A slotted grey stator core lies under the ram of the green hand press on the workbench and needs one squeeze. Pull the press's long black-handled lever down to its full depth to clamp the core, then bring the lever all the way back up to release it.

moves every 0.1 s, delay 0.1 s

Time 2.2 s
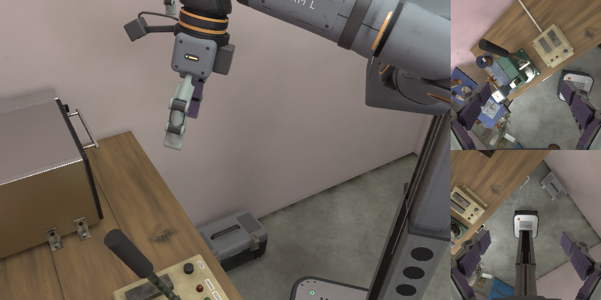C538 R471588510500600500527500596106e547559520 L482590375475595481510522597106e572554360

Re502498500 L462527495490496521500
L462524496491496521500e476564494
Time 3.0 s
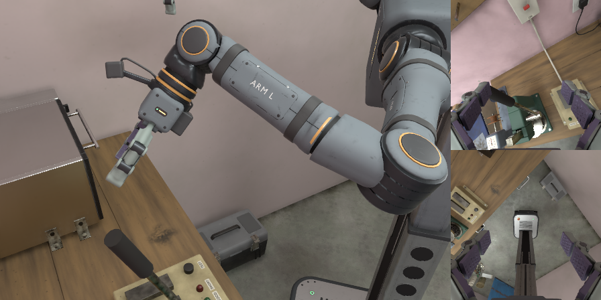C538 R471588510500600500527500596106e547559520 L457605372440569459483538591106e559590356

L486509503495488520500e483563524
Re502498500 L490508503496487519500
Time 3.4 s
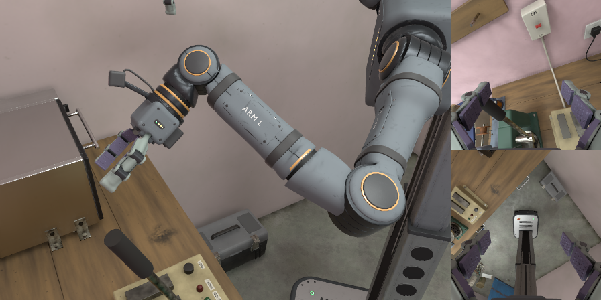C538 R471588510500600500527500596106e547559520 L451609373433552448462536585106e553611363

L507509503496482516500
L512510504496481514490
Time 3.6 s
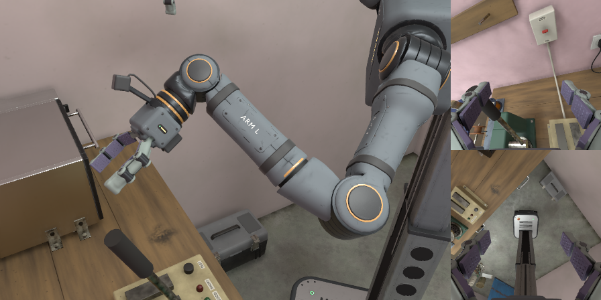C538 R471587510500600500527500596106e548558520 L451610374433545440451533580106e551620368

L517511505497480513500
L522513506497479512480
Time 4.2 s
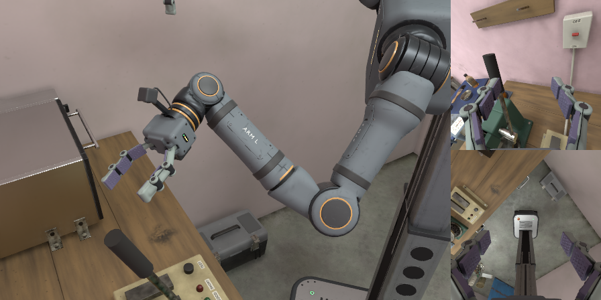C538 R471588510500600500527500596106e547559520 L461617376452529417420524555077e550642390

L537514498492479505500
L530512483491484503488
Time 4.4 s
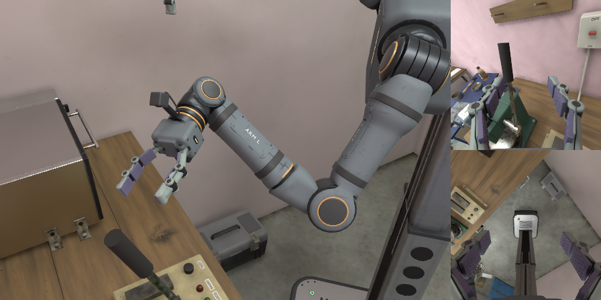C538 R471588510500600500527500596106e547559520 L467620377462524411413522543067e552647398

L517511464492490501500
L502510448
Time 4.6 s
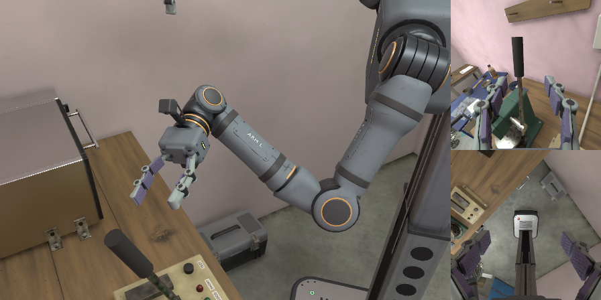C538 R471588510500600500527500596106e547559520 L472622374470519406409523534059e555650400

L492509442497497500500
L488507444499499500500
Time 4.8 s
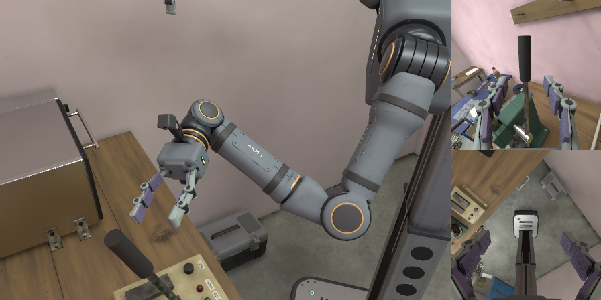C538 R471588510500600500527500596106e547559520 L472624365472516405408524531059e557646391

L489506454
L492503467501500500465
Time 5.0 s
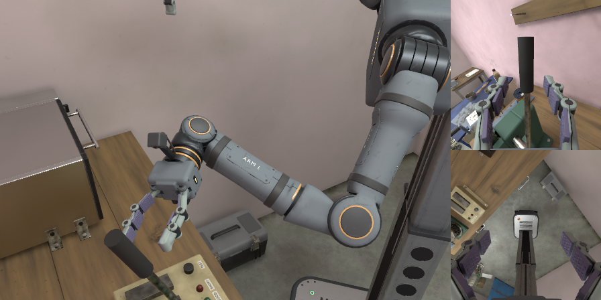C538 R471588509500600500527500596106e547559520 L469626355473515405408524530059e557641382

Re502498500 L496501480
L499500490
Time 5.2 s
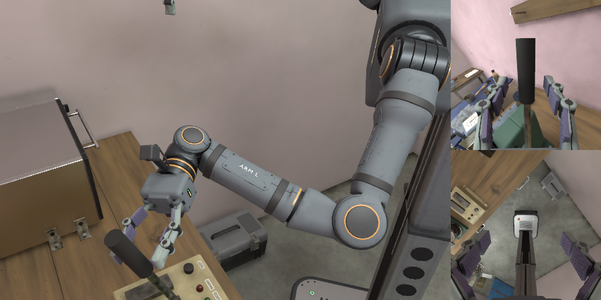C538 R471588510500600500527500596106e547559520 L467627349473515405408524530059e558636377

hold
hold
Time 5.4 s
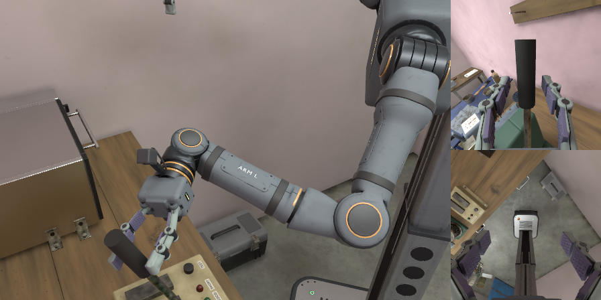C538 R471588510500600500527500596106e548558520 L467627348473516405408524530047e558635375

hold
hold
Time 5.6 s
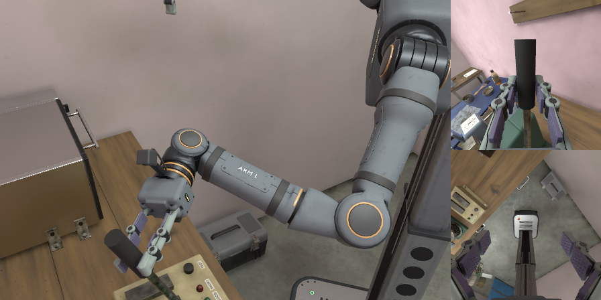C538 R471588510500600500527500596106e548558520 L467627348473516405408524530027e558634375

hold
hold
L502498500500500500496
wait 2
L504498501499500501500
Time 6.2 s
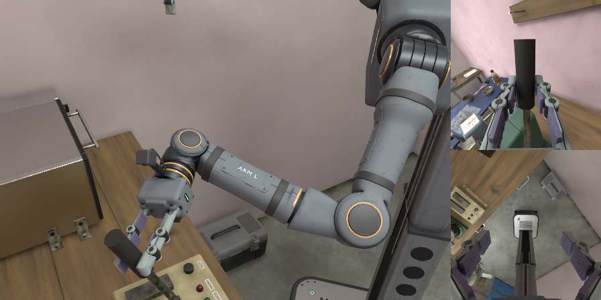C538 R471588510500600500527500596106e547558520 L467627348473516405408524530027e558634375

L510496504497500504500
L519493509495499508500
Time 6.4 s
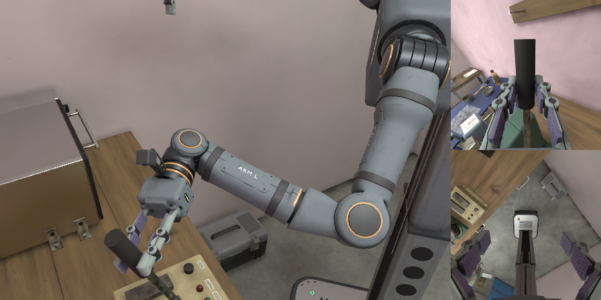C538 R471588510500600500527500596106e547558520 L467627348473515405408524530027e558634375

L529490515493499513500
L537490519491499516500
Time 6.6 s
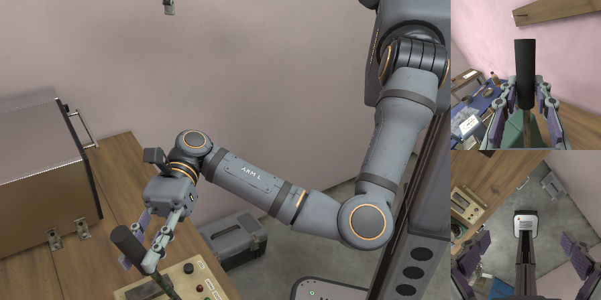C538 R470588510500600500527500596106e547559520 L469626349472511405407520529027e560634374

L543491523491499519500
L546494524491499520500
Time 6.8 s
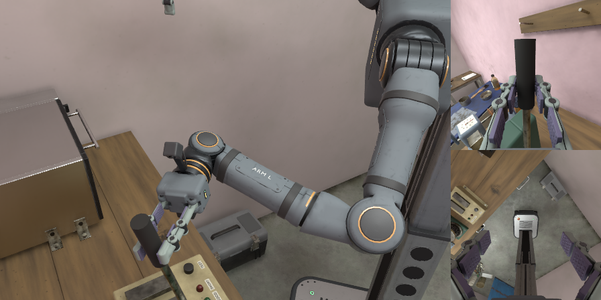C538 R470588510500600500527500596106e547559520 L475624352471503404405512529027e563634372

L548498525492500521500
L549502526492500521500
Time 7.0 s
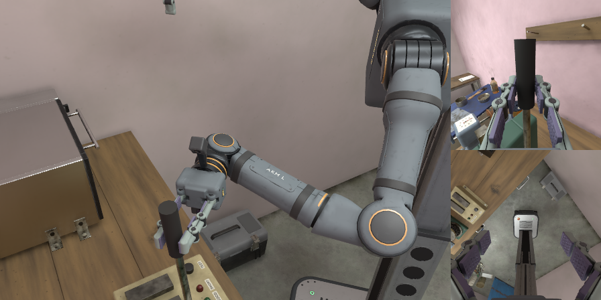C538 R471588510500600500527500596106e547559520 L482623356472494404404502528027e568635371

L550507527494502521500
L551511527494503521500
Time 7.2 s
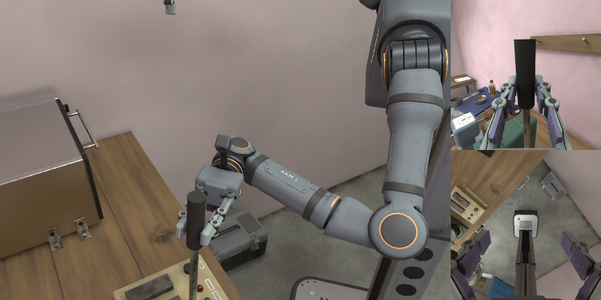C538 R471588510500600500527500596106e547559520 L490624361472485405405491530027e574637371

L551517527495505521500
L551522527496506521500
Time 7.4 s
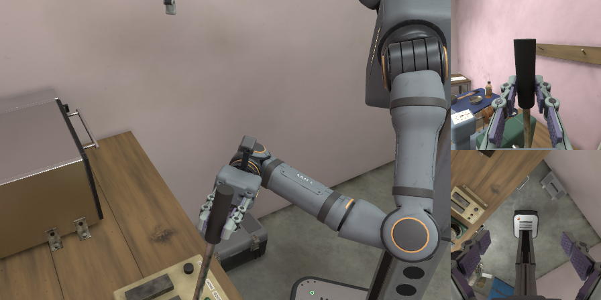C538 R471588510500600500527500596106e547559520 L498626366472478407408481533027e581640373

L550527526497507520500
Re502498500 L548532525497509519500
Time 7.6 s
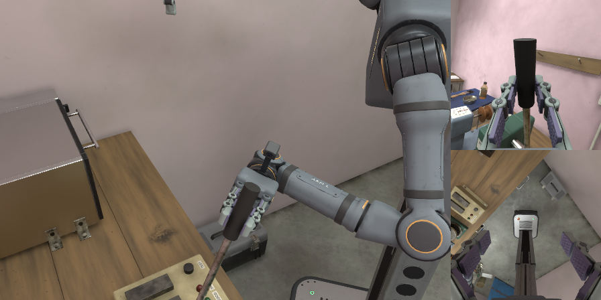C538 R471588510500600500527500596106e547559520 L507630370471471409412471537027e591645379

L544535522497510517500
L540537520498511514500
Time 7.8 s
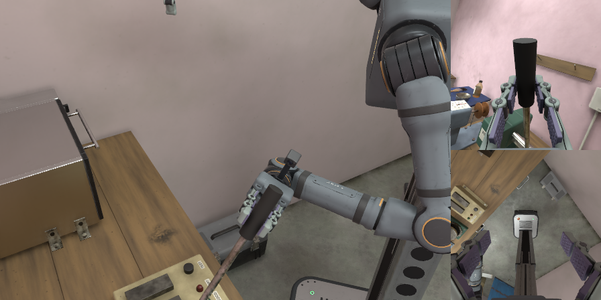C538 R471588510500600500527500596106e547559520 L514635375469465411418462543027e602649387

L535539517498512512500
L532541515498513510500
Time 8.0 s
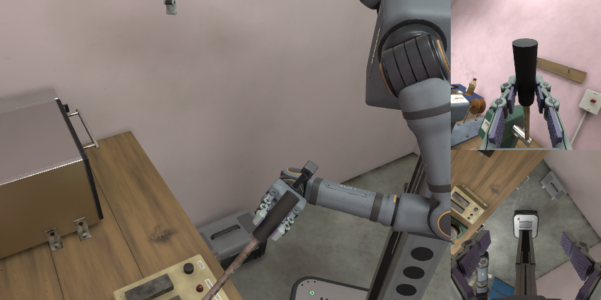C538 R471588510500600500527500596106e547558520 L521641378466461414425456549027e612650395

L529545514498514508500
L526548512498514506500
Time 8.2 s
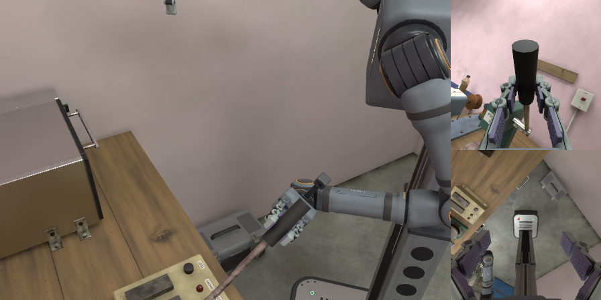C538 R471588510500600500527500596106e547559520 L526648381462457418432453556027e620650400

L522548510498514504500
L518546508497514502505
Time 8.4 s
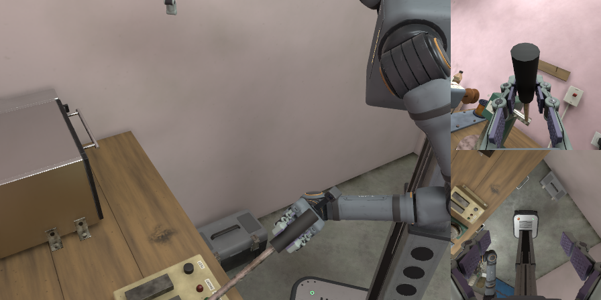C538 R471588510500600500527500596106e547559520 L530656383457454422439452563027e624648404

L513540506498512500500
L509533504498509499500
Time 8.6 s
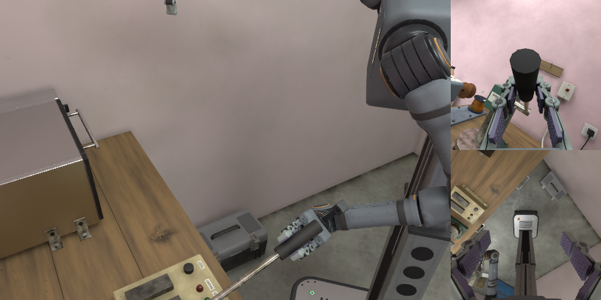C538 R471588510500600500527500596106e547559520 L533664385452451427445452569027e626648406

L506525502499506498500
L504519502499505498500
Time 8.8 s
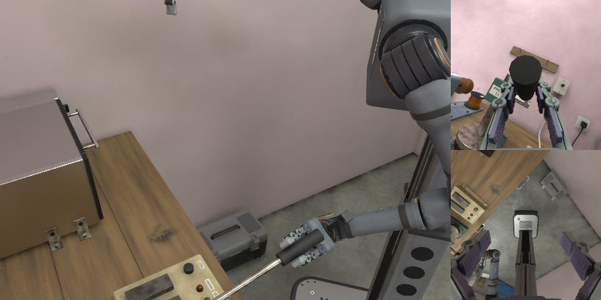C538 R471588510500600500527500596106e547559520 L534669385448450431449453572027e626648407

L503514501
L502511501500503498500
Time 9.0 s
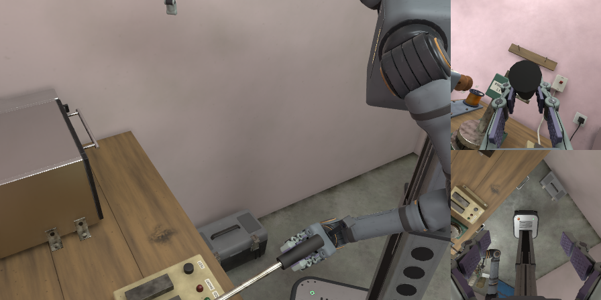C538 R471588510500600500527500596106e547559520 L534672385445450433451454574027e626648407

L502510501
hold
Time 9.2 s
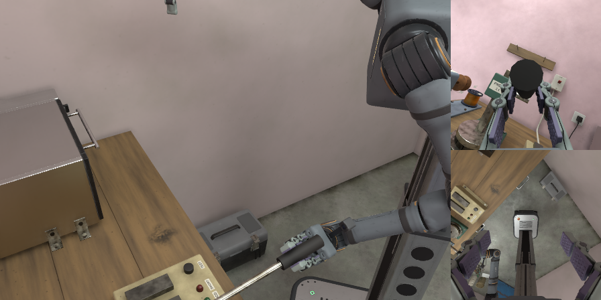C538 R472588510500600500527500596106e547559520 L534672385445450434452454575028e625648407

hold
hold
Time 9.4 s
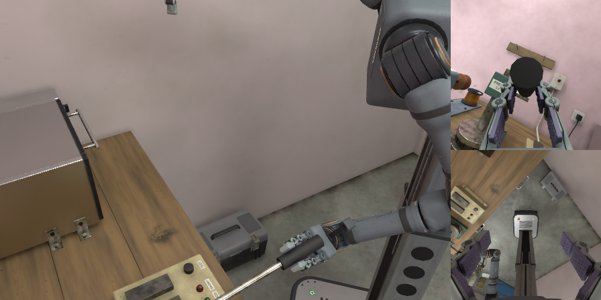C538 R471588511500600500527500596106e547559520 L534673386444450434452454575028e626648407

hold
hold
L500489498502496500500
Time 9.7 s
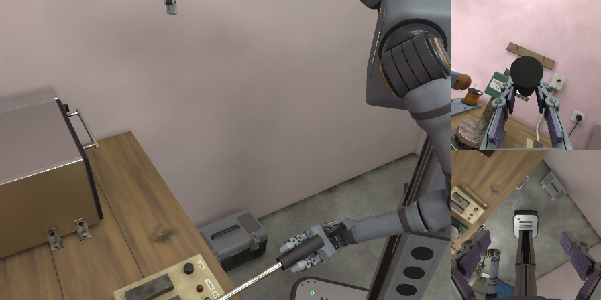C538 R471588510500600500527500596106e547559520 L534673386444450434452454575028e626648407

L497472496503490500500
L491453492504485500500
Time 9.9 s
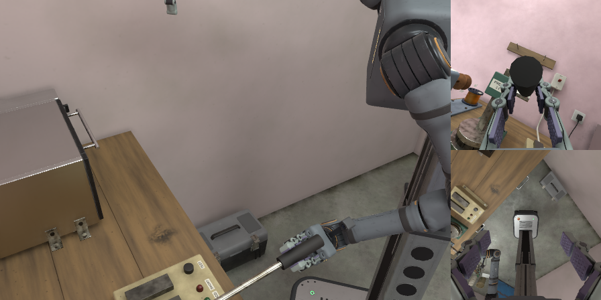C538 R471588510500600500527500596106e547559520 L534671386445451432450454574028e626648407

Re503496500 L486445489505482499500
R503499499 L482445486505482497500
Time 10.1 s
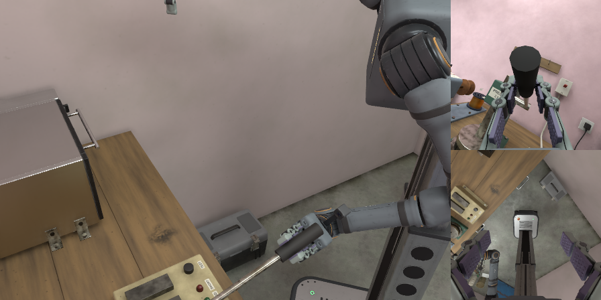C538 R471588511500600500527500596106e547559520 L532663385451453426443453568028e626648407

L479448484504483495500
L477452482503485493500
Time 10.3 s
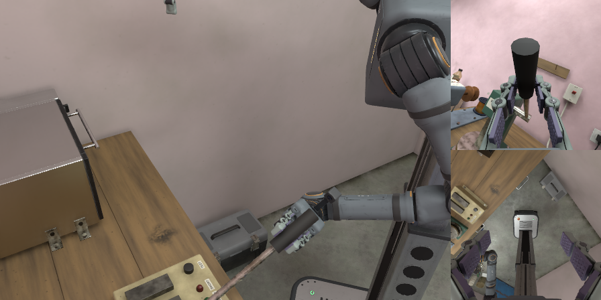C538 R471588511500600500527500596106e547559520 L527653383459457420435452559028e625648405

L475455480503486491500
L472458478503487489500
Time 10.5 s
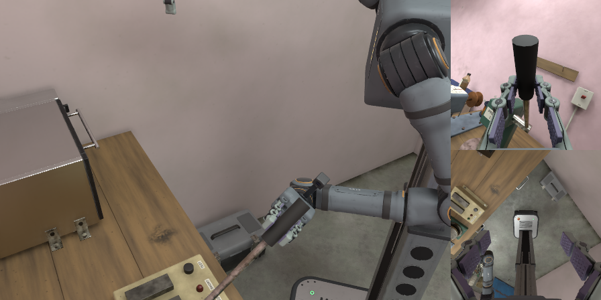C538 R471588511500600500527500596106e547559520 L523646380464460416428455552028e620650401

L468460476503488487500
L464462473503489484500
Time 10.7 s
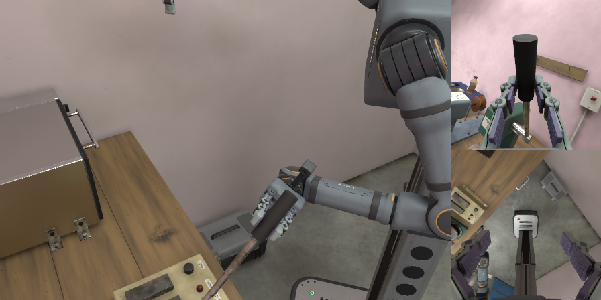C538 R470588511500600500527500596106e547558520 L517639377468465412421459545027e612650395

L459465471503490482500
L456469470504491481500
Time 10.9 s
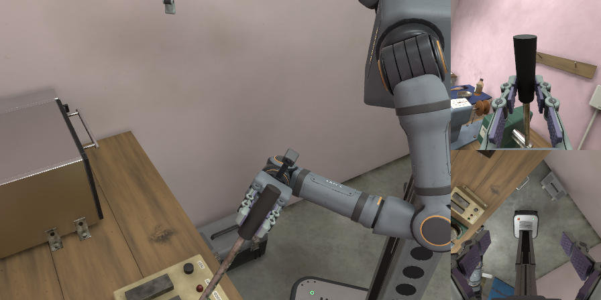C538 R470588511500600500527500596106e548558520 L510633373470471409414467539027e602649386

L455474469504492480500
L455479469505494479500
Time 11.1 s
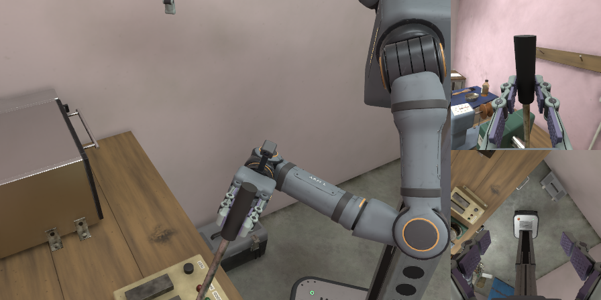C538 R470588511500600500527500596106e548558520 L501628368472477407409476533027e590645378

L456484469506496479500
L457489470507498479500
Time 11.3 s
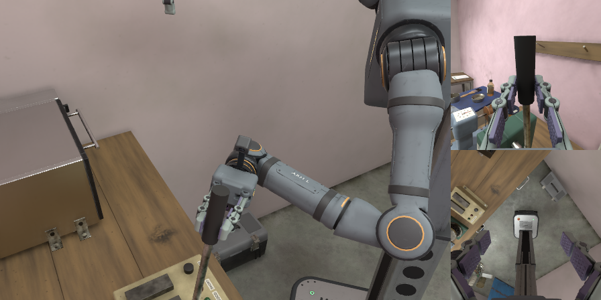C538 R470588510500600500527500596106e548558520 L493625363473484405405488529027e580641374

L458493471508499480500
R508499500 L462497473508499481500
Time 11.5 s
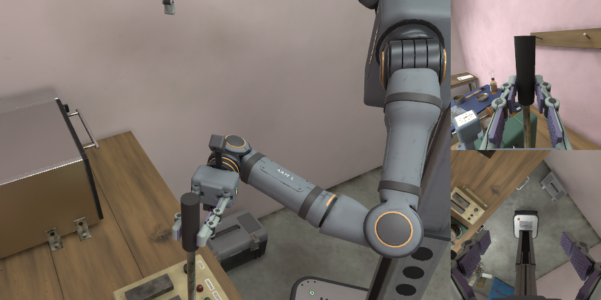C538 R470588510500600500527500596106e548558520 L485624359473492404404499528027e573637371

L466499476508500483500
L472501479507501486500
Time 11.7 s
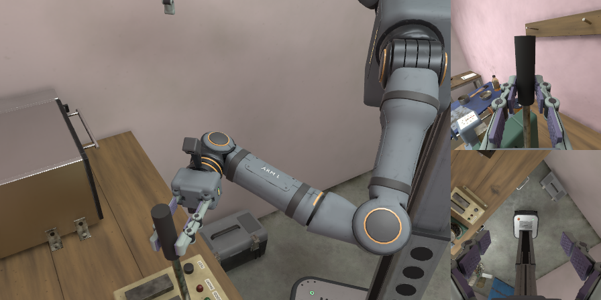C538 R470588510500600500527500596106e548558520 L477625354473501404404509527027e567635372

L478501482506501488500
L483501486505501491500
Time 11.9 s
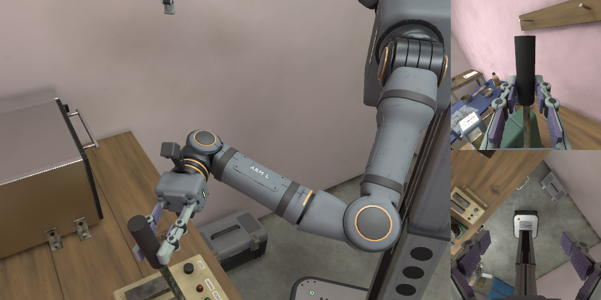C538 R470588510500600500527500596106e548558520 L472626351473508404406517528027e563635373

L488500488504501493500
L494498492
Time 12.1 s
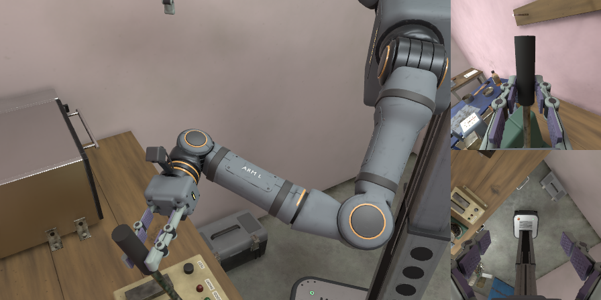C538 R470588510500600500527500596106e548558520 L468627349473513405407522529027e560635374

L499496495
hold
